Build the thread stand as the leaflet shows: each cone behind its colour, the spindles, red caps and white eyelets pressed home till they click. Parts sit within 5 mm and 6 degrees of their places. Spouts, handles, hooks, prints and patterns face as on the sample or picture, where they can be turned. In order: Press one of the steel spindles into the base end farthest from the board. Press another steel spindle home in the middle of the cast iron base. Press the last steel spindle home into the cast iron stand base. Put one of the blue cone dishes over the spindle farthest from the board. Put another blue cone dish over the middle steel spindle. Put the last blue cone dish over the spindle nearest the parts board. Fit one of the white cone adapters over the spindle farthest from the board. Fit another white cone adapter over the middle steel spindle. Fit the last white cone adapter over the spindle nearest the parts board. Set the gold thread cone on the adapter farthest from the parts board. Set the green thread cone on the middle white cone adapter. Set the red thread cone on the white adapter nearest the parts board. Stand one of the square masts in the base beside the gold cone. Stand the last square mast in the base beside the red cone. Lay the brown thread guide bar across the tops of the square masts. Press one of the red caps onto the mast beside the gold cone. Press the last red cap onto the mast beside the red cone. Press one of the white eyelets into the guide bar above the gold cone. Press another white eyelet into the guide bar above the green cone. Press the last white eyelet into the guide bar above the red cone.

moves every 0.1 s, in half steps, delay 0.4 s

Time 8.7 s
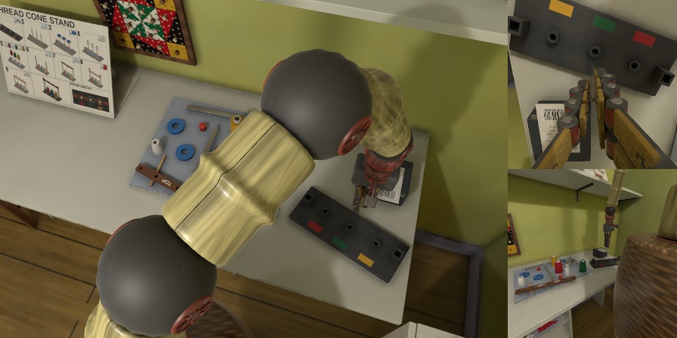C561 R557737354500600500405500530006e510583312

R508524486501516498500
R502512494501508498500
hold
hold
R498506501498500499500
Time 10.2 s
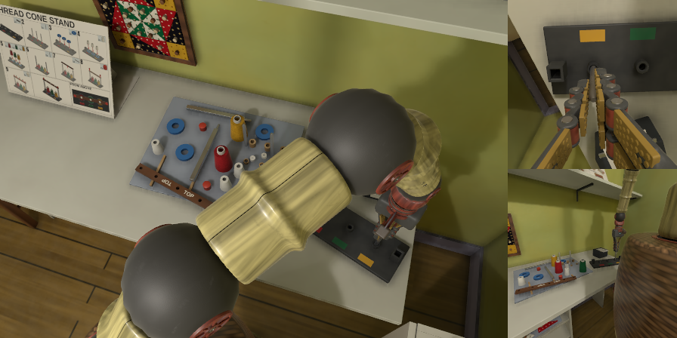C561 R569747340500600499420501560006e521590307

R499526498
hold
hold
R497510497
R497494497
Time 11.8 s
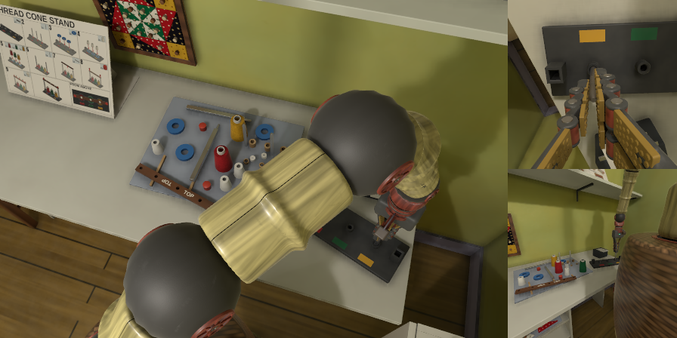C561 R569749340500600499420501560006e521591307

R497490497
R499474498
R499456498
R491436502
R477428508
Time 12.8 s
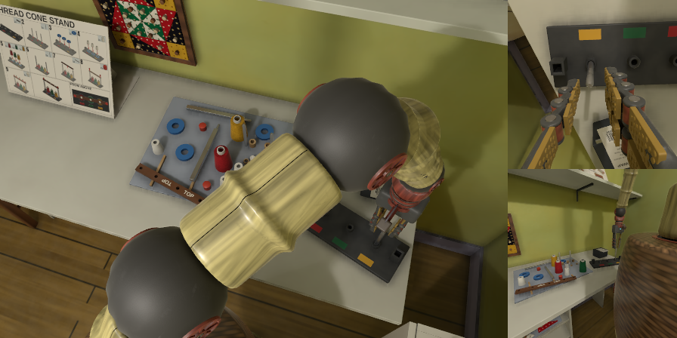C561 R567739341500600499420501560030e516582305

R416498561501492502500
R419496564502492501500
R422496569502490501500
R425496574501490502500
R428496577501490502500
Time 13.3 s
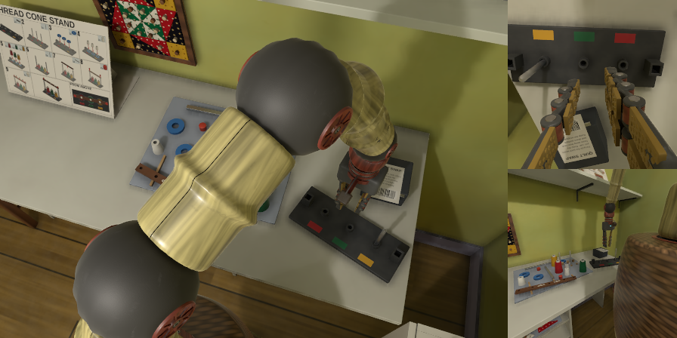C561 R545733356501600499415501553030e503578312

R434496579502490501500
R437496582502490501500
R441496585501492502500
R444494586501492502500
R448496587502490501500
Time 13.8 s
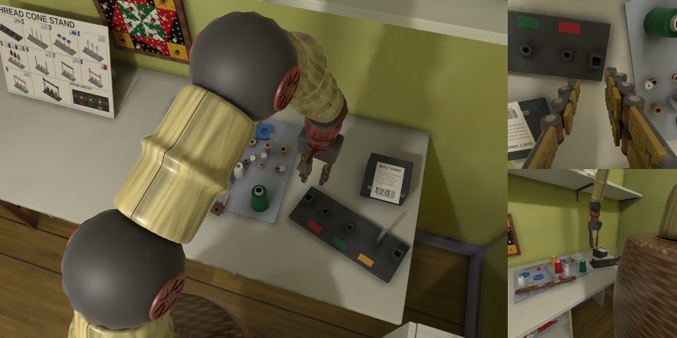C561 R525733375500600499411501546030e491579323

R450496588502490501500
R454504582502492501500
R460512576502492501500
R472524548502492501500
R486528521502494501500
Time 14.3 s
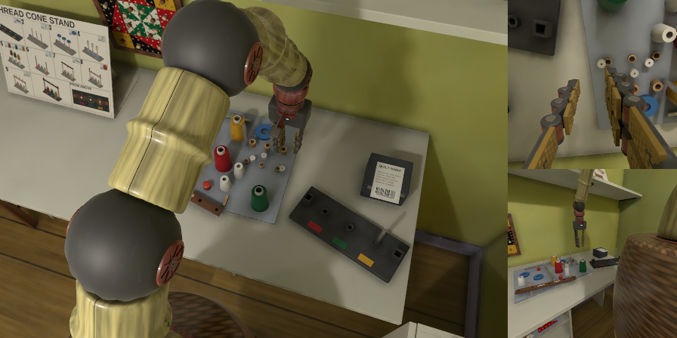C561 R510733399500600499407501538030e482584334

R495518503
hold
hold
hold
hold
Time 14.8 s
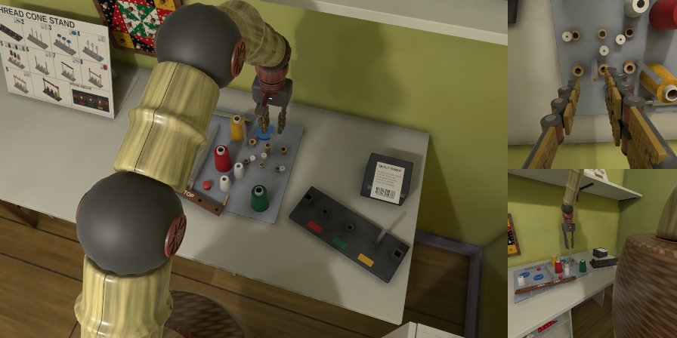C561 R502738415500600499405501531030e478594344

hold
R499498498
R499498498
hold
hold
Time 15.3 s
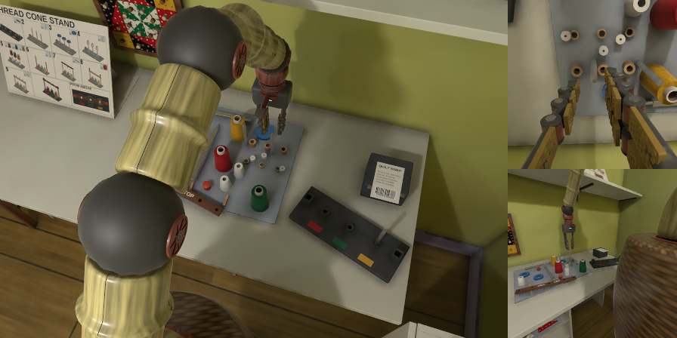C561 R501739415500600500405500531030e478595344

R497512497
R495530495
R495542495
R498540499
R499534498502500501500
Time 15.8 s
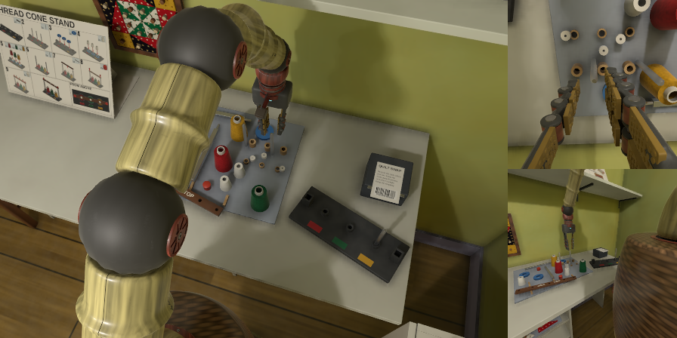C561 R502739416500600500405500531030e478595344

R499522498
R499508498
hold
hold
hold
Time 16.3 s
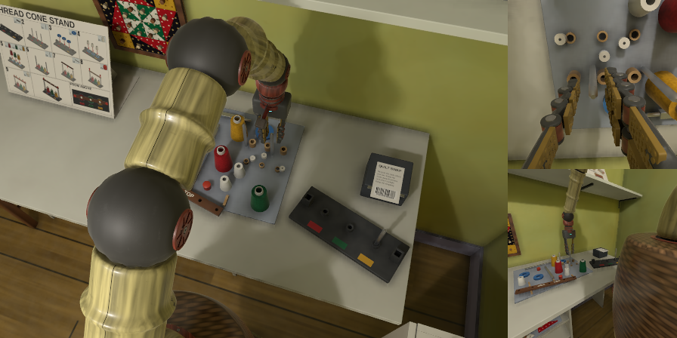C561 R501750415500600500405500531030e479602347

hold
R499496498500500500470
hold
hold
hold
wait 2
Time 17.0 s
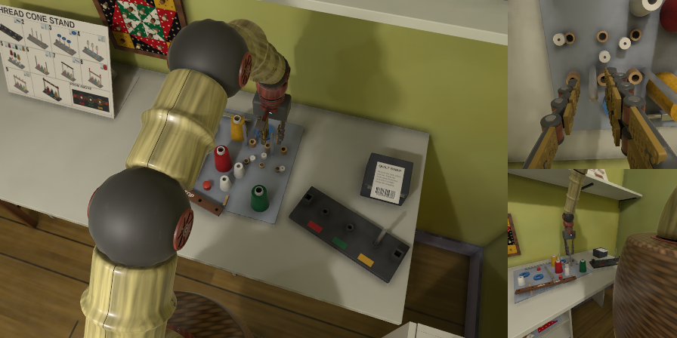C561 R501751415500600500405500531030e479603348

hold
hold
hold
hold
R499486498
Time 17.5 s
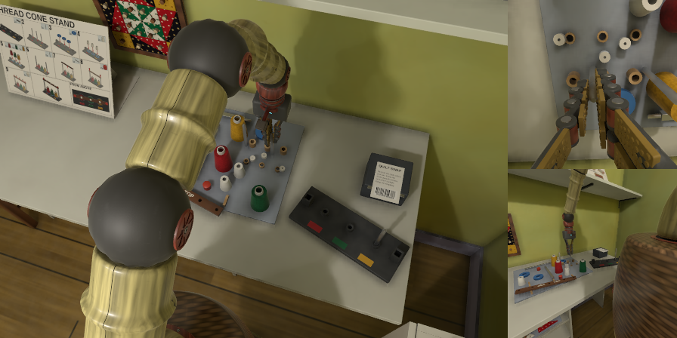C561 R501751415500600500405500531008e479603348

R499470498
R502454494
R509446484
R524450465500504500500
R544466442500508500500
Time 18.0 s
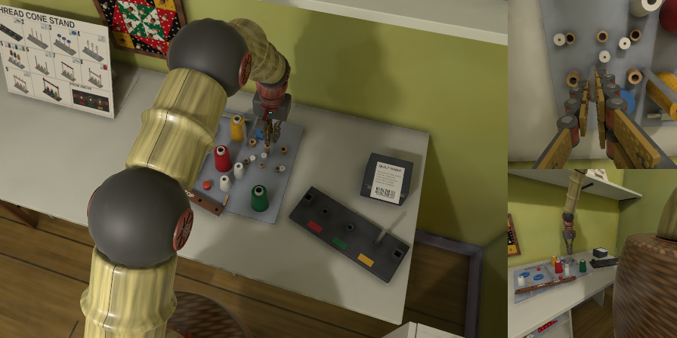C561 R501750415500600500405500531006e479602347

R559482423498510499500
R565490417498512499500
R565490417498512499500
R565492419498512499500
R563492418498512499500
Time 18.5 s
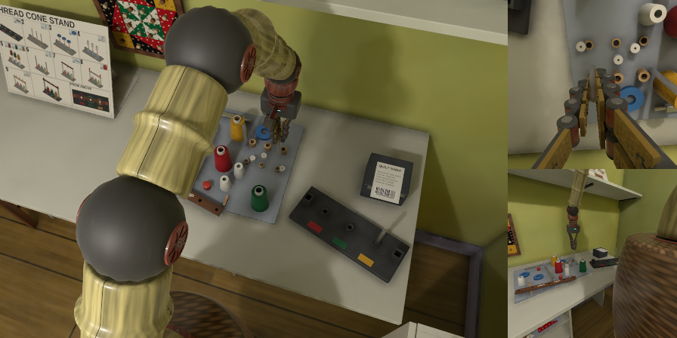C561 R508739406500600501406499535006e481592341

R563492416501512498500
R565492417501512498500
R565492417498512499500
R565490417498512499500
R563492416498512499500
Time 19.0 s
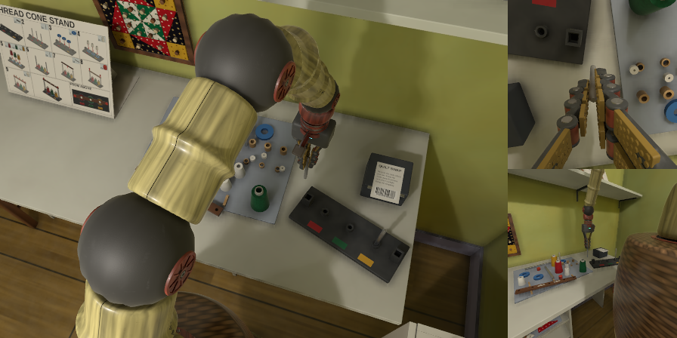C561 R526738385499600500411499545006e492586330

R562496420499512498500
R557506425499512498500
R544516442499510498500
R526526466498508499500
R510524486
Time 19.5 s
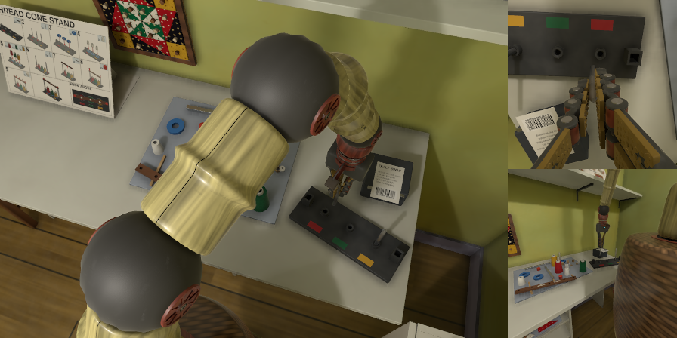C561 R544737363499600501416499555006e502582318

hold
hold
hold
hold
hold
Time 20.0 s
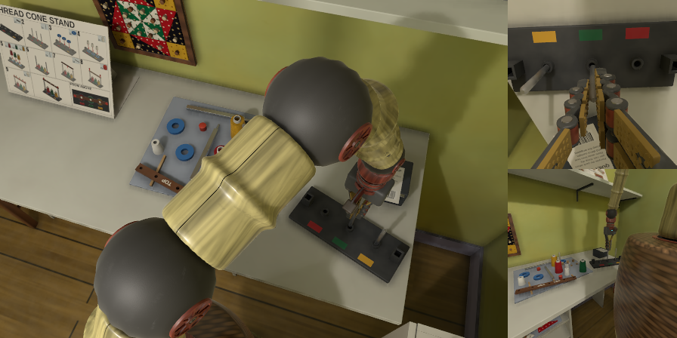C561 R552742352500600499420500560006e510585313

R501508496502502499500
R502518494
R501518496
R501510498
R499508498
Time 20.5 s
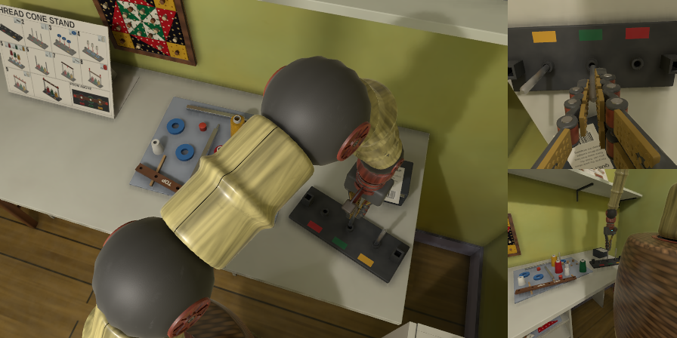C561 R552742352500600500420500560006e510585313

R499510498
R499512498
R499512498
R499512498
R499516498
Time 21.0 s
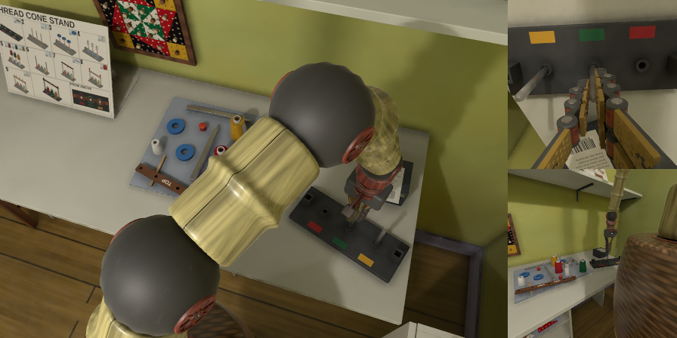C561 R553747352500600500421500561006e511588314

R499522498
R499528498
hold
R499530498
hold
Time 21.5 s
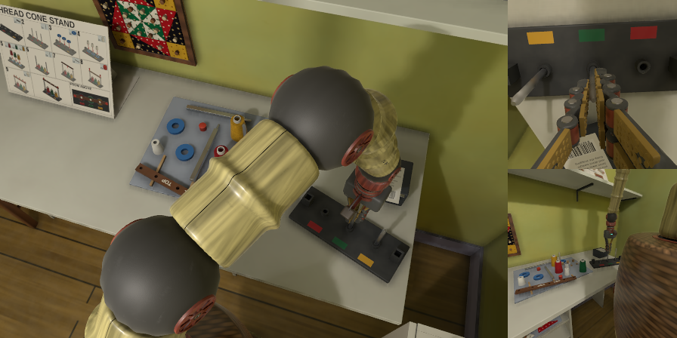C561 R553749352501600500421500561006e512590315

hold
R499512498
R499496498
R499494498
R499492498
hold
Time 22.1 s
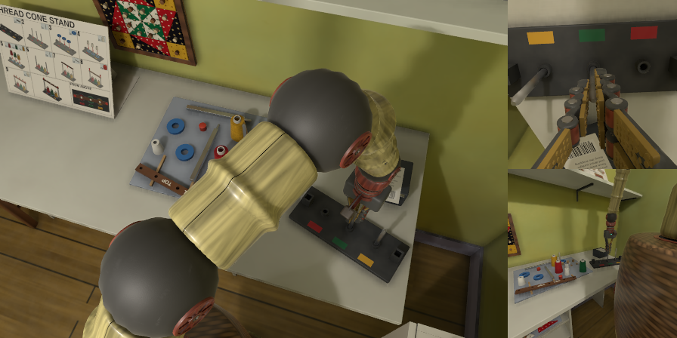C561 R553749352501600500421500561006e513591315

hold
R499496498502500501524
R499498498
hold
hold
hold
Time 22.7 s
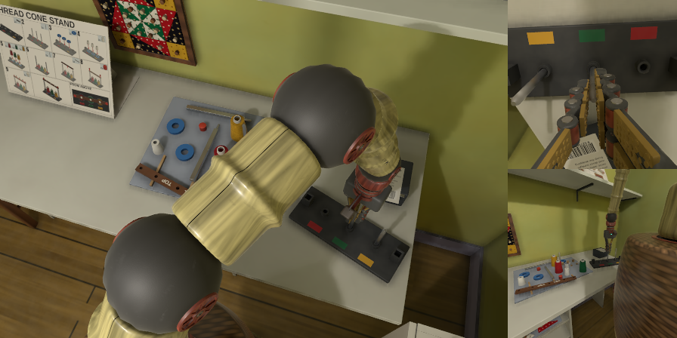C561 R553749352500600500421500561006e512590314

hold
R496498499
R497490497
R497472497
R497452497
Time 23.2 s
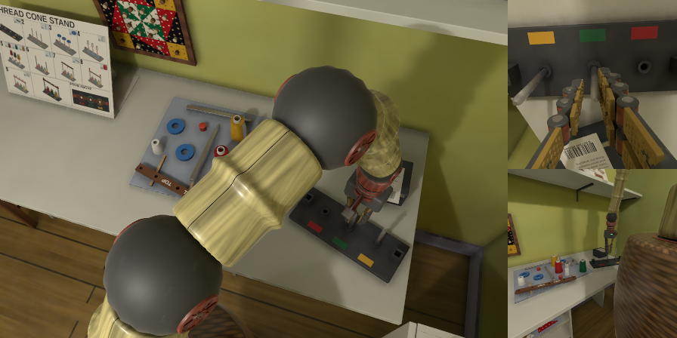C561 R553749352500600500421500561026e512590314

R496426499500498500500
R485414502500496500500
R453428518500490500500
R420456531498484499500
R403486541498480499500
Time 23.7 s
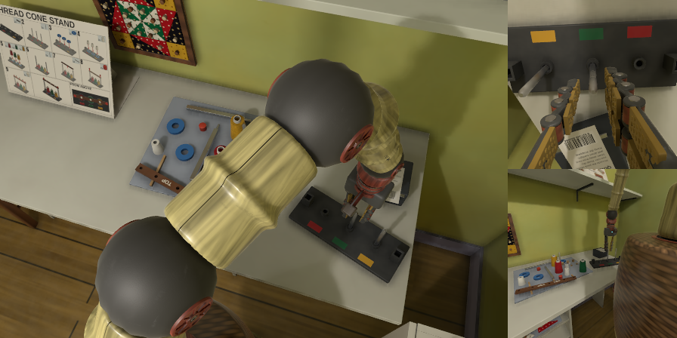C561 R553742352500600501421500561030e511586313

R398502544500478500500
R397510539499478502500
R397508539501478502500
R397510539501478502500
R398510544501478502500
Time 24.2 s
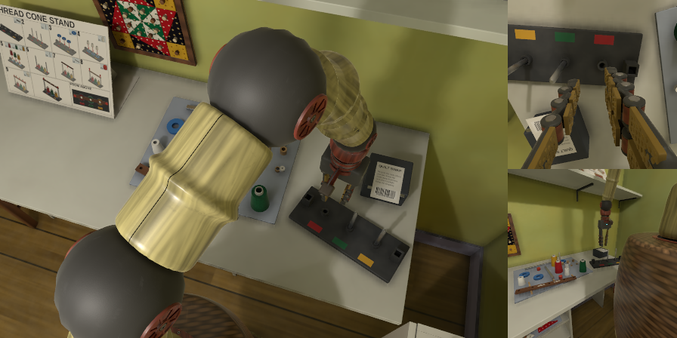C561 R536730360501600500413501550030e498575312

R402508553499476502500
R406508561500476500500
R414508569502476501500
R420508575501474502500
R432508585501474502500
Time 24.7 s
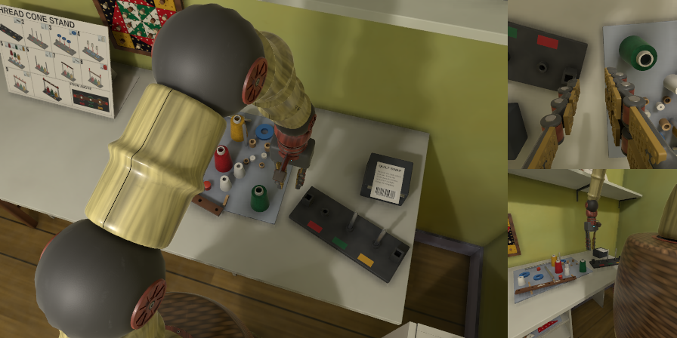C561 R509733371501600500405501531030e484575321

R443506592501474502500
R454506597501474502500
R463504602502476501500
R474504599502478501500
R484502593502480501500
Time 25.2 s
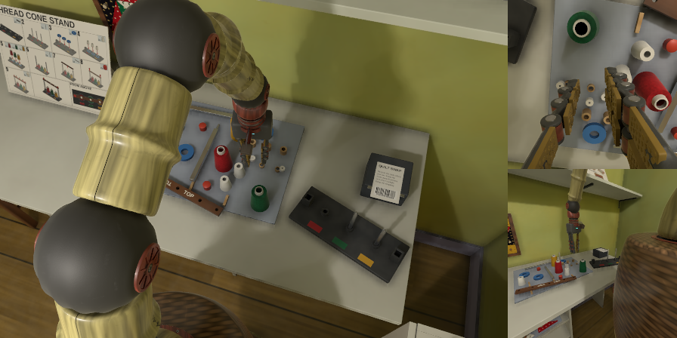C561 R488736392501600500400501508030e472580332

R492500573502484501500
R496498551502488501500
R498496522
R499496504
hold
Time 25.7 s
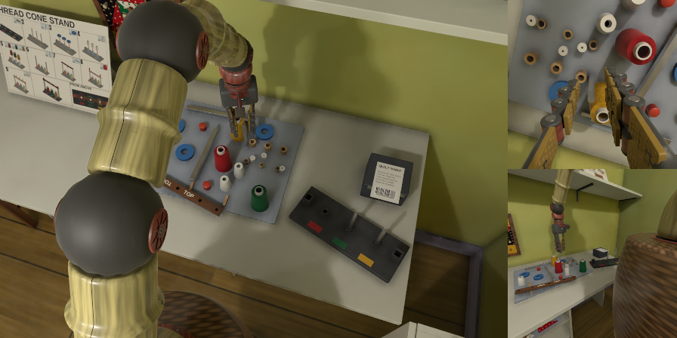C561 R481738417500600499401500489030e466593345

hold
R502514501
R504532501
R502544499
R501542498
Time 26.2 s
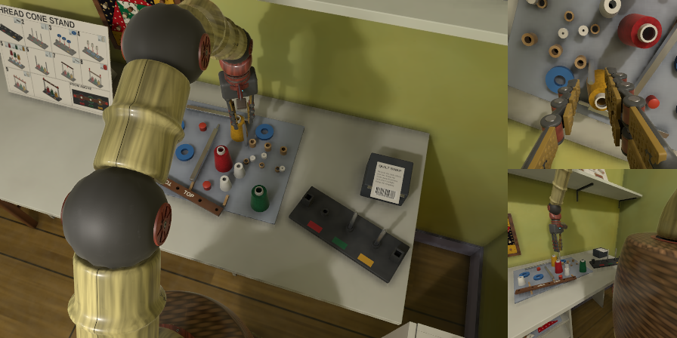C561 R481739423500600500401500483030e466596348

R499534498
R499522496
R499508498
hold
hold
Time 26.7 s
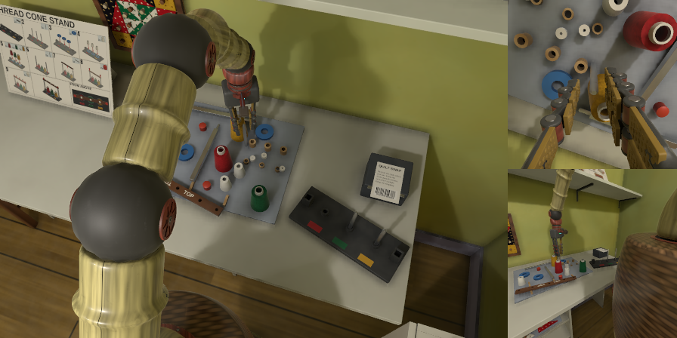C561 R481748424500600499401500484030e467603351

R497496497500500500470
hold
R499496498
hold
hold
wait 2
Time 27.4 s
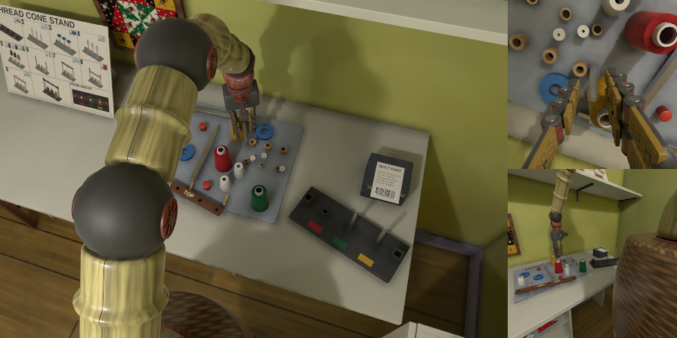C561 R481751424500600500401500484030e467605352

hold
hold
hold
R499494498
R499478498
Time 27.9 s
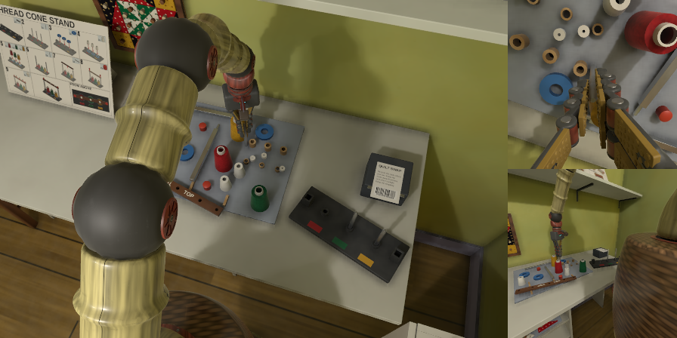C561 R481751424500600500401500484007e467605352

R499460496
R508444488500504500500
R520442474500508500500
R543452450500516500500
R564470429500524500500
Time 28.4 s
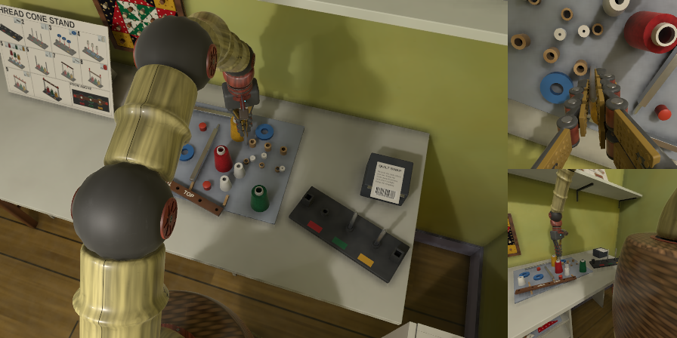C561 R481748424500600500401500484006e467604351

R573480419500526500500
R575482417498528499500
R575484417498528499500
R573482419498528499500
R573482417498526499500
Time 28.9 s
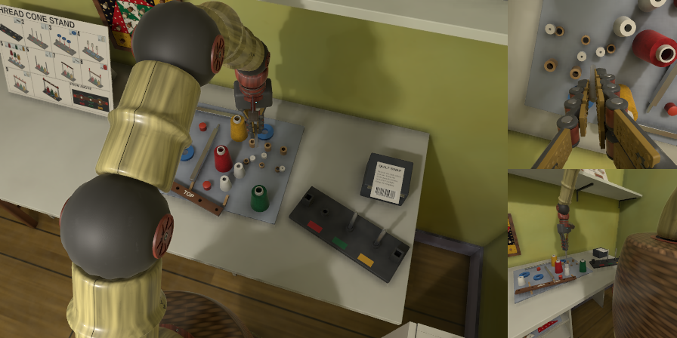C561 R490738414500600501400500495006e472592343

R573482417498526499500
R573484417498528499500
R573484417499528498500
R573484417499528498500
R570488420498528499500
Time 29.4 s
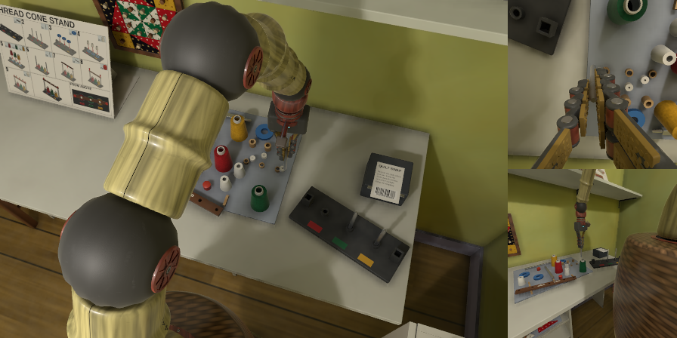C561 R512734391499600500403499523006e483583331

R561514432498530499500
R546544449498530499500
R525554472499524498500
R507544490501516498500
R497522497
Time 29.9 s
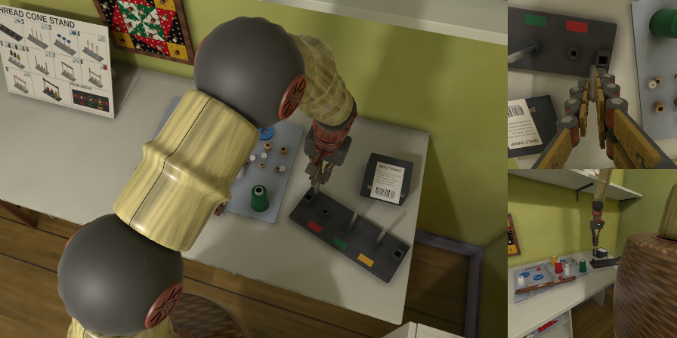C561 R530731371500600500411499545006e494578319

hold
hold
hold
R502508499
R502518499
